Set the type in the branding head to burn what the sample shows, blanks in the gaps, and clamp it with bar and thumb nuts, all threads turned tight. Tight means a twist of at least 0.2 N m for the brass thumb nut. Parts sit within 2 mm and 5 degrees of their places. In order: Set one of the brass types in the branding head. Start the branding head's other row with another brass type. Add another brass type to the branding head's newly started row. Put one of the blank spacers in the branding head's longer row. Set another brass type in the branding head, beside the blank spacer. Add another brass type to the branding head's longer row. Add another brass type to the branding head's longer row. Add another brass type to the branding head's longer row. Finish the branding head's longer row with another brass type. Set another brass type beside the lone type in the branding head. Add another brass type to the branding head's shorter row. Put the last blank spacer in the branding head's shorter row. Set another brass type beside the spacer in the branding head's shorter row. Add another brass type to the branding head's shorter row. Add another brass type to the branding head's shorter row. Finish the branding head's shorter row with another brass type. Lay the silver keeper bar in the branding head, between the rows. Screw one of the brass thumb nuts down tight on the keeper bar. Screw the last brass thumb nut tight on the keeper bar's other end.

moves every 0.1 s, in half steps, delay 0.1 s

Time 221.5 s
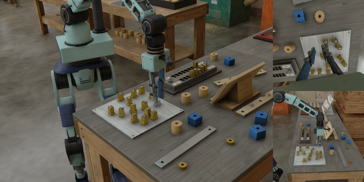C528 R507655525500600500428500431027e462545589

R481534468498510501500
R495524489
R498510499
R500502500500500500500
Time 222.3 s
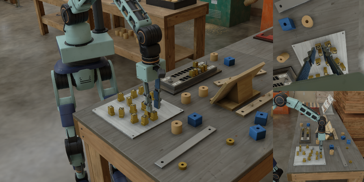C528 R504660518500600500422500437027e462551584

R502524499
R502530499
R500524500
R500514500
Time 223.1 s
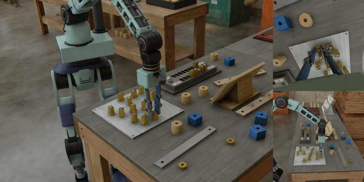C528 R504667518500600500422500437027e463554583

hold
hold
hold
hold
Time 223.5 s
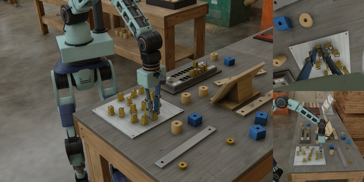C528 R504667518500600500422500437019e463554583

R500500500500500500492
hold
hold
R500490500
R500478500
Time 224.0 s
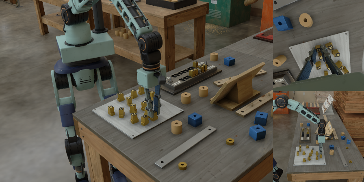C528 R504667518500600500422500437019e463554583

R500458500
R501440504
R511430518500492500500
R523434537500480500500
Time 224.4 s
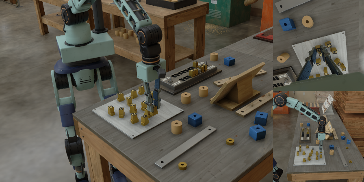C528 R504658519500600500422500437019e462550585

R540454568500460500500
R555478593501442502500
R560492604501436502500
R562496605500434500500
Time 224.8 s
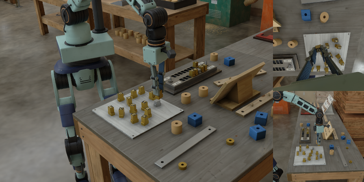C528 R512649532500600500443500418019e461541593

R563498607502434499500
R563498607502434499500
R560498604500434500500
R560496604500434500500e522492535
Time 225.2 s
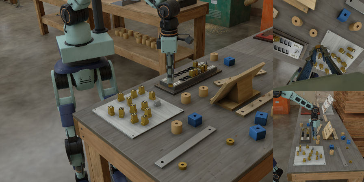C528 R526648555500600500489500401019e464536601

R562498605502434499500
R562498603502436499500
R559500602502440499500
R556504597500446500500
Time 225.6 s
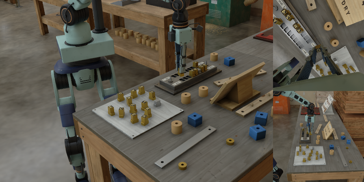C528 R539648578500600500539500408019e469535608

R544518575500464500500
R528530548502484499500
R512534522501496498500
R504534505
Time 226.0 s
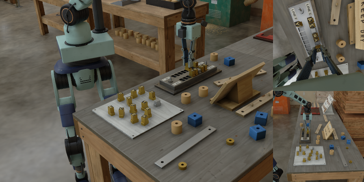C528 R548651594499600500563500422019e475539612

R500528500
R498524499
R498514501
hold
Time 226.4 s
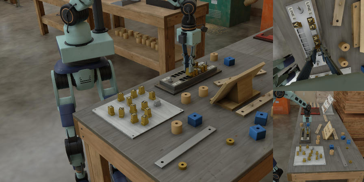C528 R549658595500600500563500422019e477541611

R500500500
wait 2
R502502499
R502506501
R502508501
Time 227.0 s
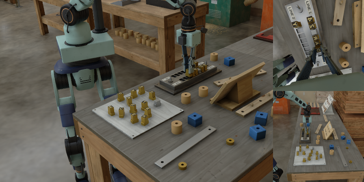C528 R549659595500600500563500422019e477541611

R501510502
R500510500
R500510500
R500514500
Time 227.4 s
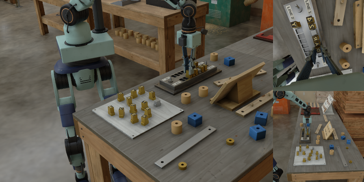C528 R549661595500600500563500422019e478542611

R502500499
R502492499
hold
hold
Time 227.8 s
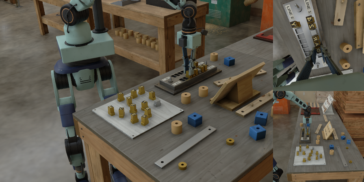C528 R549661595500600500563500422019e478543611

hold
hold
R501494502500500500500
R501488502
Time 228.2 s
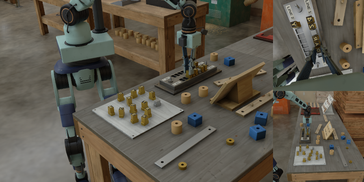C528 R549661595500600500563500422019e478543611

R500488500
hold
hold
hold
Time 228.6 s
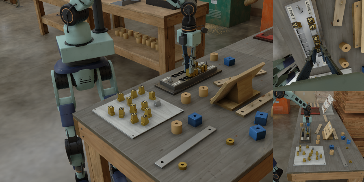C528 R549659595500600500563500422019e477542611

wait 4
R498504501
R498508501
R500510500
R500510500
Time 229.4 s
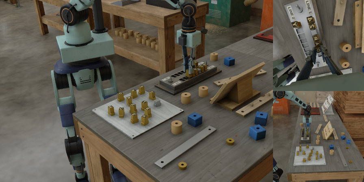C528 R549660595500600500563500422019e478542611

R500508500
R500508500
R500508500
R500506500
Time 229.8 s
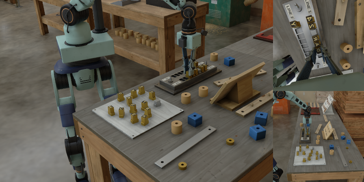C528 R549662595500600500563500422019e478543611

hold
hold
R500502500500500500510
R500500500500500500508
